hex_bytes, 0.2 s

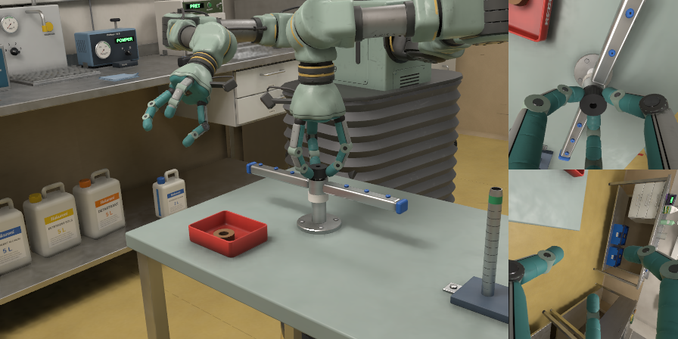R -181 260 1092, -38 58 -72, -67 -71 -21, 80, tips 0 -48 146, 42 24 146, -42 24 147. L 94 312 942, 0 100 0, -11 0 99, 25, tips 0 21 146, 18 -10 146, -18 -10 146. Camera 421, -2 31 95, 100 5 0

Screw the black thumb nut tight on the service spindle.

8008008008008008006F18008008008008008008008008008117FE801806802D28ED68008288168347EA8267D27DC824
